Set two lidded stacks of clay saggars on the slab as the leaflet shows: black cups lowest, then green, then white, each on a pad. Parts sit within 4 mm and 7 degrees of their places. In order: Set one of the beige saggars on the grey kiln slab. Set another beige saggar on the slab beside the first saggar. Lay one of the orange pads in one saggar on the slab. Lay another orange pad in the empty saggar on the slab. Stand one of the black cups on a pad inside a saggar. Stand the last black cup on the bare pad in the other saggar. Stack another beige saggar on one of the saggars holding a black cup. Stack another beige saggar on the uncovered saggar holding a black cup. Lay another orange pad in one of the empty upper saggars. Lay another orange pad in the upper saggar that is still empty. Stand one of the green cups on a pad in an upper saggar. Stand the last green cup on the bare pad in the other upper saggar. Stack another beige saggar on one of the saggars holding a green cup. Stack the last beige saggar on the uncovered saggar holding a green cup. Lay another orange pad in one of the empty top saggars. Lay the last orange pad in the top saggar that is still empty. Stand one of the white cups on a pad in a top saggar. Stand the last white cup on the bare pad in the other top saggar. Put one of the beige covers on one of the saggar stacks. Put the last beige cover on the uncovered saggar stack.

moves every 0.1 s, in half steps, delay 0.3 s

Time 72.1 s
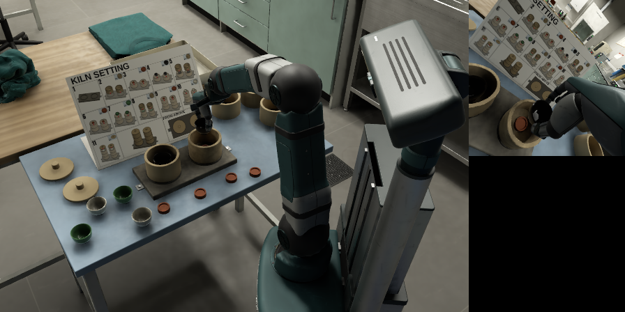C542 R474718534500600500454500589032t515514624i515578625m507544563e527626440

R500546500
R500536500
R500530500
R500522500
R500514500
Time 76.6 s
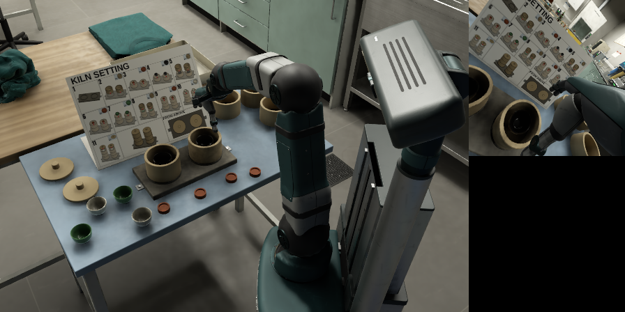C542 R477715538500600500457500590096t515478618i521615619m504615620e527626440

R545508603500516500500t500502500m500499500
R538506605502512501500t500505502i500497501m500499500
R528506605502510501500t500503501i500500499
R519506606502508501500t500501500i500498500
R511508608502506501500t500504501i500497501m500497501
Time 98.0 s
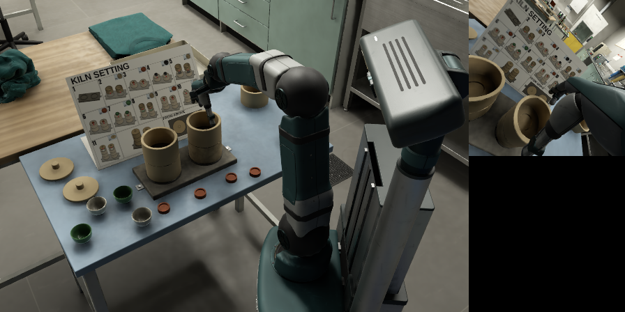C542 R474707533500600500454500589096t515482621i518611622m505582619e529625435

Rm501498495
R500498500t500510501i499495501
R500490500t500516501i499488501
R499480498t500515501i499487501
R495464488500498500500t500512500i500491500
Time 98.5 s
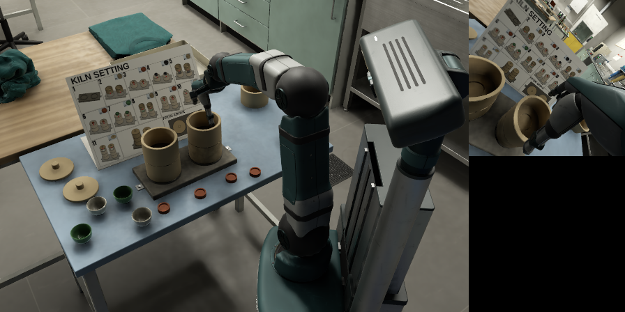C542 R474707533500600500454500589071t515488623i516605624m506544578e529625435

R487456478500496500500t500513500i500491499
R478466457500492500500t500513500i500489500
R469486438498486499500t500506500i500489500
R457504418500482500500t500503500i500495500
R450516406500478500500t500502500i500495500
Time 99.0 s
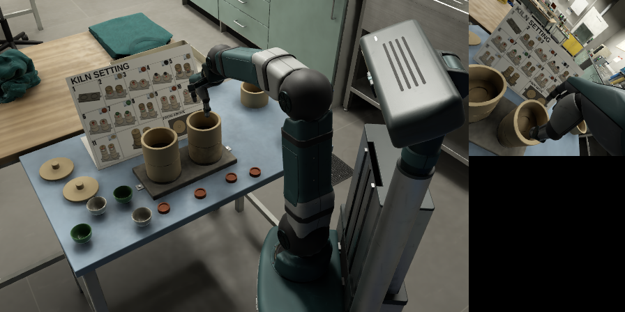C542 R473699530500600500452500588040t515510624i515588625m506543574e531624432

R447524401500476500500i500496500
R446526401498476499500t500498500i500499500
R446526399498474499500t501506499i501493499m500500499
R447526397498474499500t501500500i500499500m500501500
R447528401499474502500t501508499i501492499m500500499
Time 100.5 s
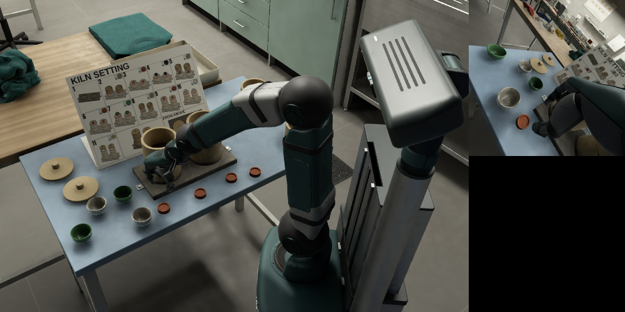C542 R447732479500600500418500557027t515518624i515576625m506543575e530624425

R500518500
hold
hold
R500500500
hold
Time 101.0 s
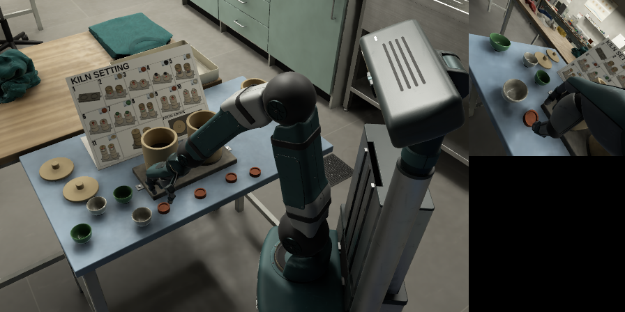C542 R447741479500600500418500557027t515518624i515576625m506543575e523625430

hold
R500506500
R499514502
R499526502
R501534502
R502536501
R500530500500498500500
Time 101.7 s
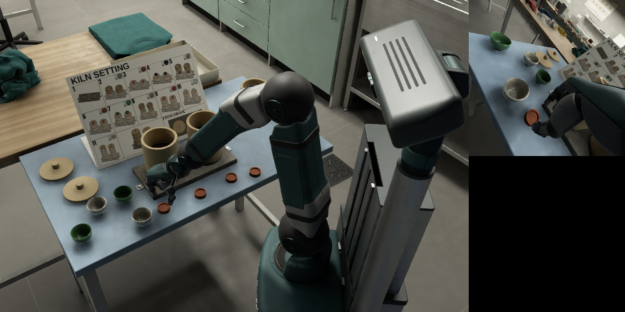C542 R447742479500600500418500557027t515518624i515576625m506543575e522625431

R500520500
R500512500t500506500i500495500
R500506500500500500500t500512500i500489500
R500504500i500489500
Rt500504500i500495500
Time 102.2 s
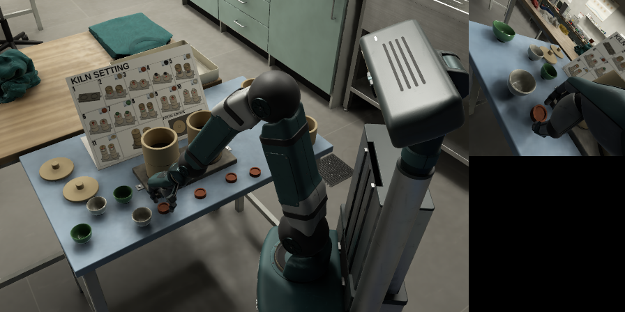C542 R447750479500600500418500557027t515518624i515576625m506543575e516627435

Rt500501499i500499499m500500498
Rt500503499i501497499m500500497
hold
Rt501507499i501493499m500500497
Rm500500497
Rm500500497
R500498500m500500497
R500494500m500500497
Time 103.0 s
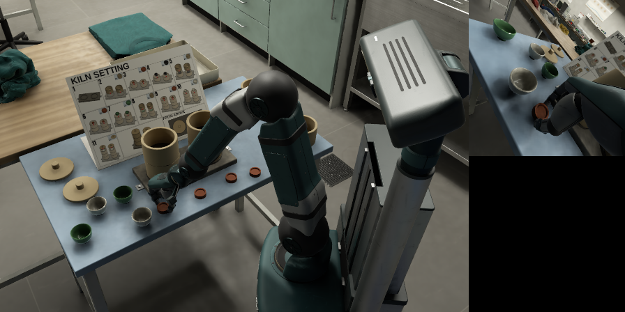C542 R447751479500600500418500557018t515524624i515570625m506543572e515627435

R500488500m500500497
R500478500
R500460500m500501498
R500442500
R500420500
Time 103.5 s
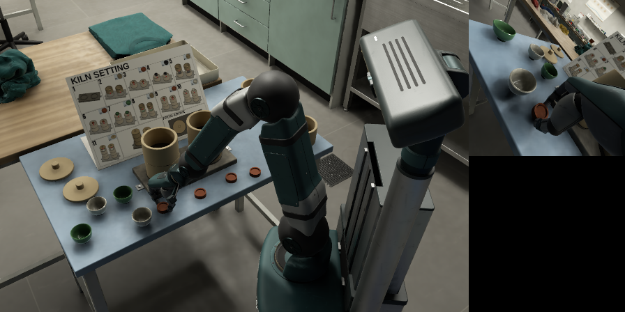C542 R447750479500600500418500557017t515524624i515570625m506543567e516627435

R500406500
R499396502
R498394506500502500500
R498400522500504500500
R497410543500508500500
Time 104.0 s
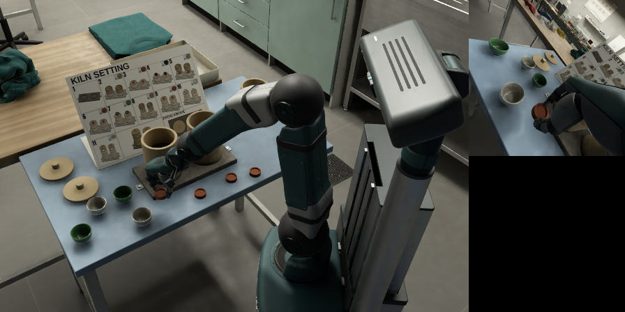C542 R447736479500600500418500557018t516524624i515570625m506544565e528624427

R492426568500512500500
R492440585500516500500
R493452591500516500500
R494460587500514500500
R496470580500512500500
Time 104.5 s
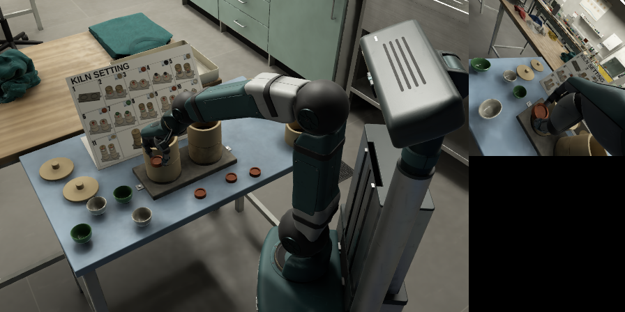C542 R446709487500600500421500561018t516524624i515570625m506544565e536623421

R496482569500510500500
R498506555502508501500
R499526541
R500536523502502501500
R501536511500502500500
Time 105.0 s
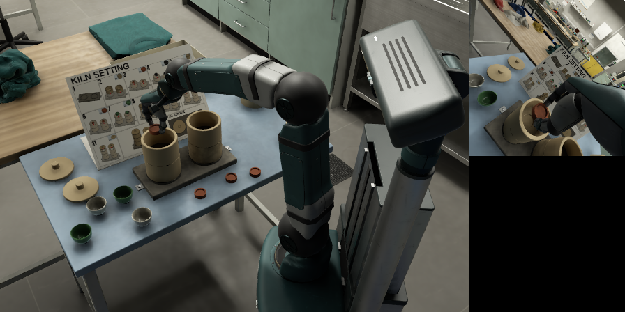C542 R444699507500600499429501570018t516524624i515570625m506544565e527624430

R501528502
R502518501
R500508500
hold
hold
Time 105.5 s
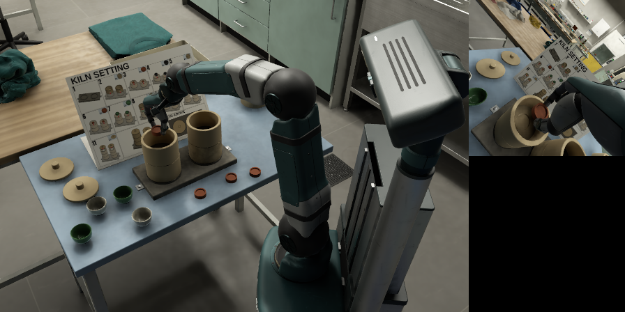C542 R443707513500600500431500572018t516524624i515570625m506544565e524625434

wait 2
R500508500
R502518501
R502534501
R500546500
R501552498
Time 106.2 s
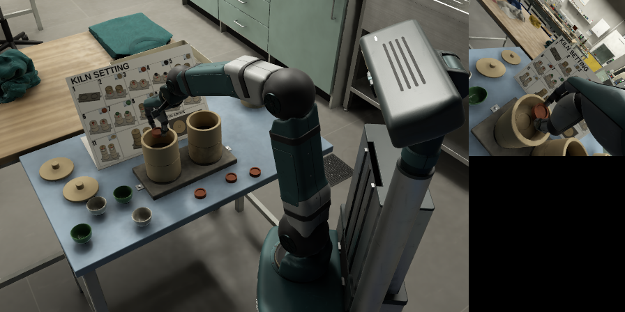C542 R443709513500600500431500572018t516524624i515570625m506544565e523626435

R501548498
R500538500
R500530500
R500520500
R500514500t500505499i500495499
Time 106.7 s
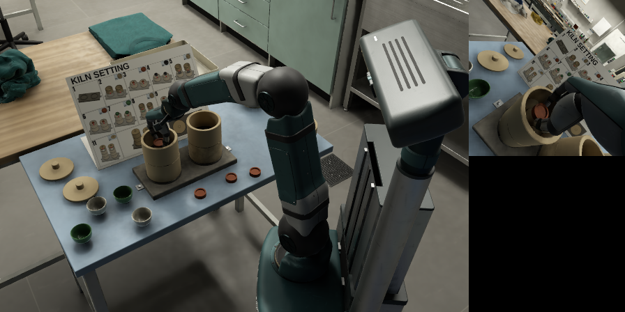C542 R444719513500600500431500572018t516524624i515570625m506544565e520627438

R500510500t500502500i500498500
Rt500499500i500501500
hold
R500504500
hold
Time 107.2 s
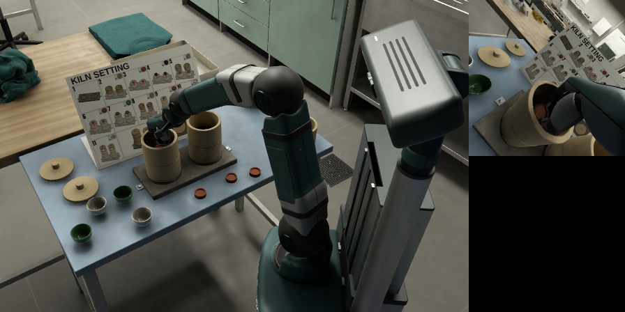C542 R444725513500600500431500572018t515524624i515570625m506544565e519627439

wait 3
R500502500
R502498501
R502492501i501500499
R500486500t500498499
R500478500
R498470499
R500452500t500498500
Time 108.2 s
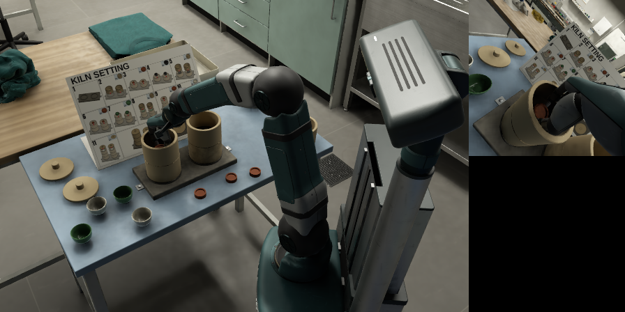C542 R444724513501600500431501572018t516524624i515570625m506544565e519627439

R500438500t500495500i500505500
R507430498m500499503
R514430495500502500500t500496501i499504501m500499505
R531446492500504500500m500500506
R551470487500506500500m500500506
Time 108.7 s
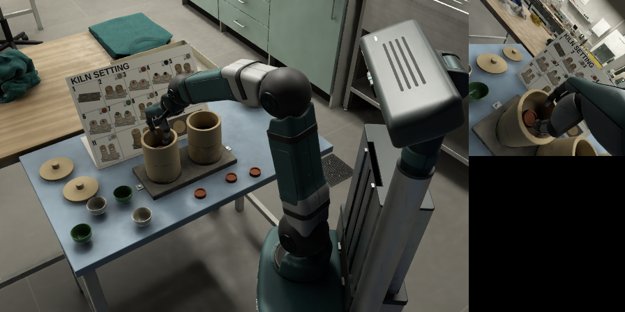C542 R444715513500600500431500572021t515521624i516571625m506544565e522626436

R573500482500510500500
R592520479500514500500m500500503
R602532481500516500500
R607536487501518498500
R609538496499522498500
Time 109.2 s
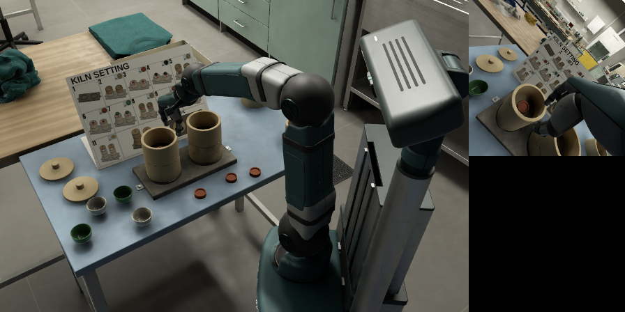C542 R456705510500600500435499576027t515517625i515575626m506543573e531624427

R611538504499526498500
R613536511499528498500
R613536519501528498500
R611536527501530498500
R609540533501532498500
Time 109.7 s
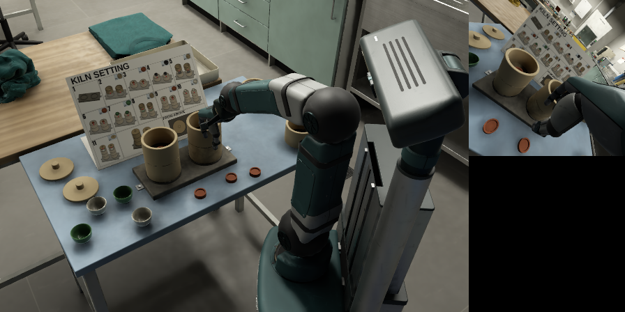C542 R483714507499600500451500587027t515517625i515575626m506544574e540624415

R599548534501528498500
R583556530501524498500
R558564522501516498500
R536566514501510498500
R517560507
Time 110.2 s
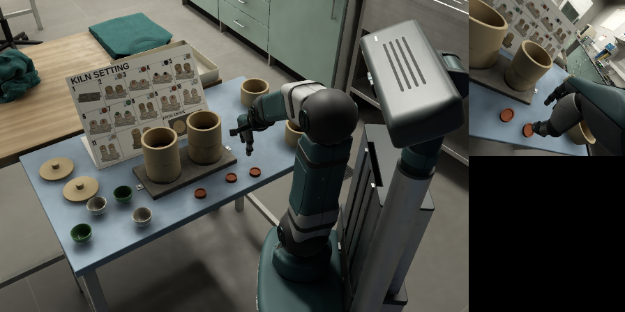C542 R508725514500600500475500597027t515517625i515575626m506544574e539624414

R507548504
R504532501
R502520501
hold
hold
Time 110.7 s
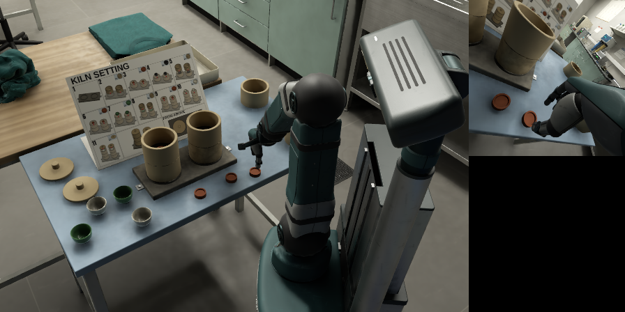C542 R514738516500600500481500598027t515517625i515575626m506544574e536624427

hold
hold
R500500500
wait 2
R500506500
R499514502
R499526502
R499534502
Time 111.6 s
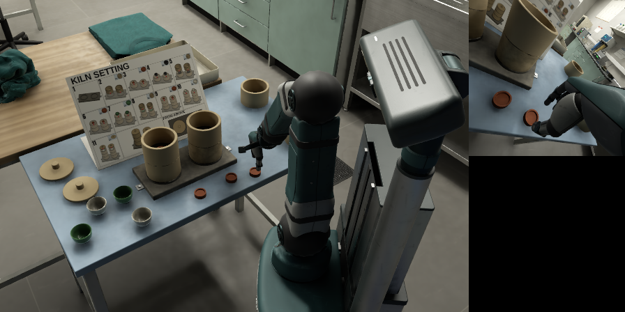C542 R515741516500600500481500598027t515517625i515575626m506544574e535624429

R500534500
R500530500
R501522498
R500514500t500507500i500493500
R500506500t500513500i500487500
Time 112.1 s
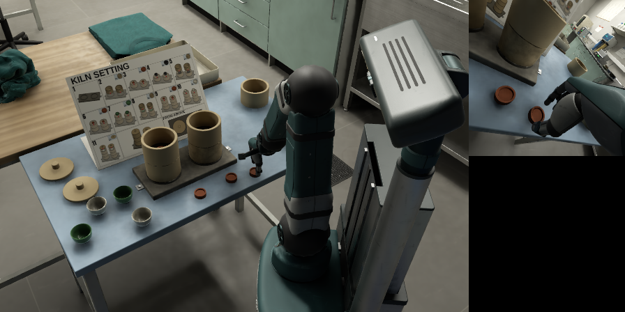C542 R515747516500600500481500598027t515517625i515575626m506544574e534625436

R500502500
R500502500t500503499i501496499
Rt500506498i501494498m500500497
hold
Rt501510498i501491498m500500497
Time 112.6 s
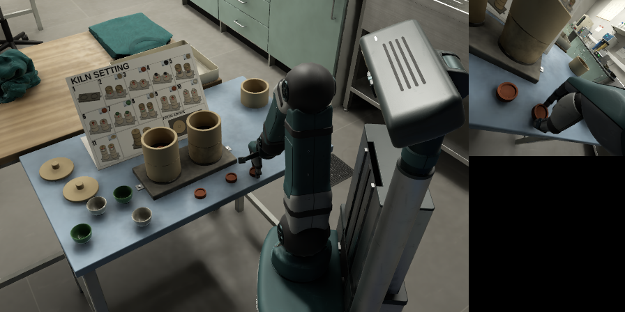C542 R515751516500600500481500598017t515524625i514569627m506544574e533626439

Ri501491498m500500497
hold
R500500500m500500497
R500498500
R500494500m500500497
R500486500
R500476500
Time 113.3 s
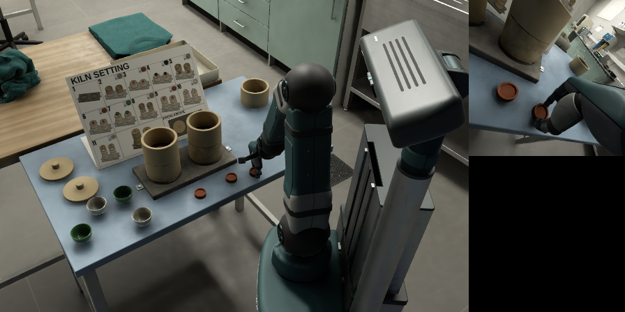C542 R515751516500600500481500598017t515524624i515569626m507544569e533626440

R500458500m500501498
R500438500
R498416499
R498400501
R488394505500498500500
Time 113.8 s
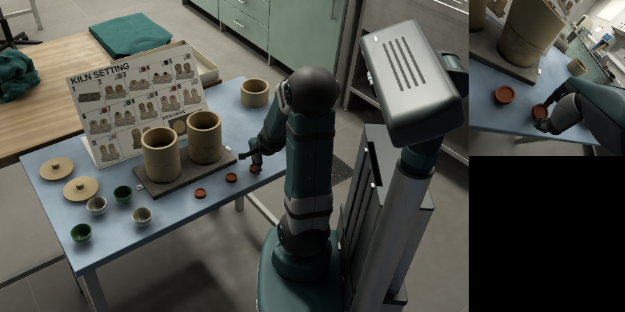C542 R515746516500600500481500598017t515524625i515569626m507544566e534624434

R474398512500494500500
R448412524498488499500
R429428533498484499500
R415440540500482500500
R409446540500482500500
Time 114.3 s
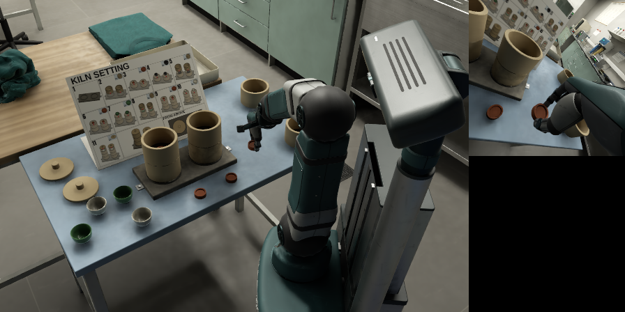C542 R512721517500600501479499598017t515524625i515568626m507545565e538623415

R409450538500482500500
R414454537500484500500
R423464532501488502500
R431476525501490502500
R445498521502492501500
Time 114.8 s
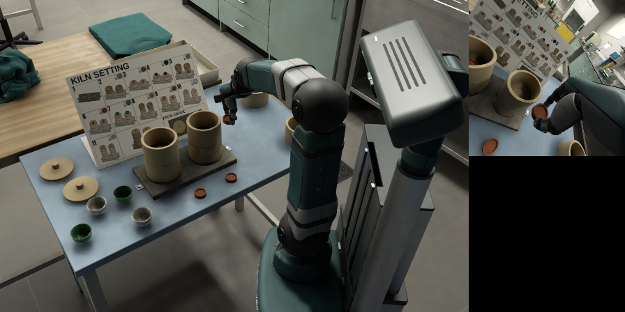C542 R492705527501600499464501593017t515524625i515568626m507545565e536623424

R459520516500494500500
R475534510500496500500
R486538505
R496530499
R498520499
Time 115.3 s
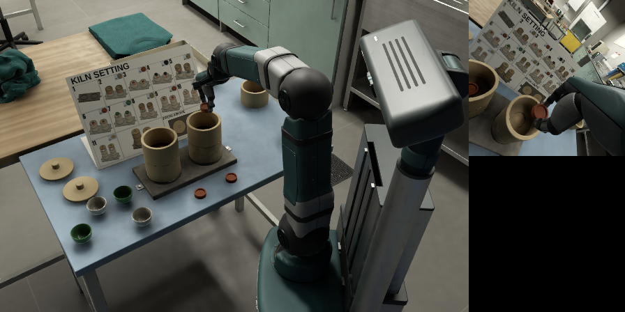C542 R477702534500600500455501590017t515524625i515568626m507545565e530625433

hold
hold
R501500498
hold
hold
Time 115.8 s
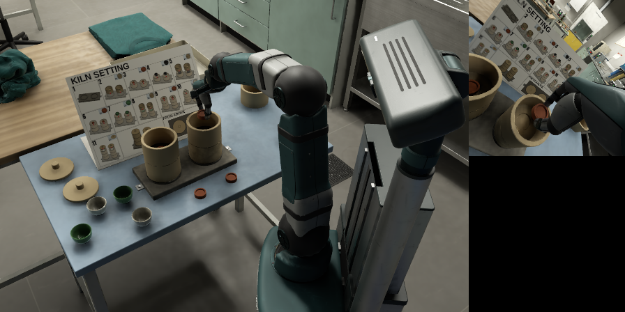C542 R475708534500600500455500589017t515524625i515568626m507545565e529625436

hold
R500508500
R498518499
R498534499502500501500
R501546498
R501550498500500500500
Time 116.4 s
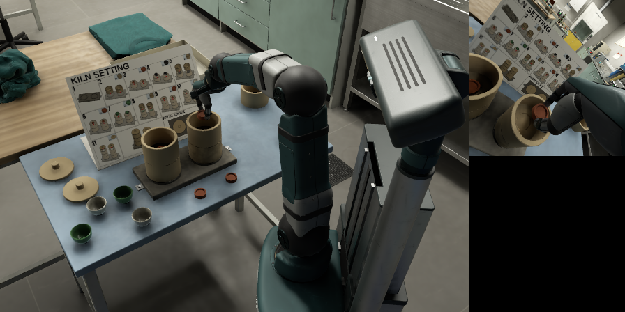C542 R475709534500600500455500589017t515524625i515568626m507545565e529625436

R500546500
R500538500
R500530500
R500520500
R500514500t500507499i501493499
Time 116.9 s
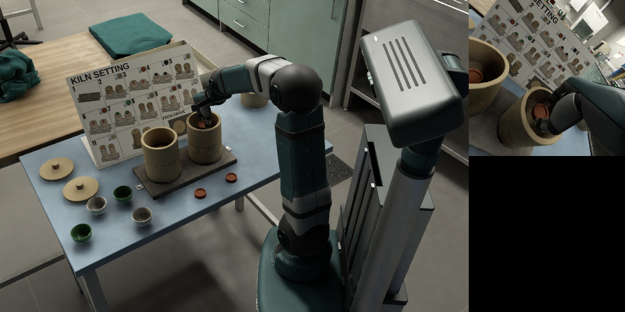C542 R475719534500600500455500589017t515524625i515568626m507545565e527626440

R500510500t500502500i500498500
R500506500t500499500i500501500
Rt500498500i500502500
Rt500498500
hold
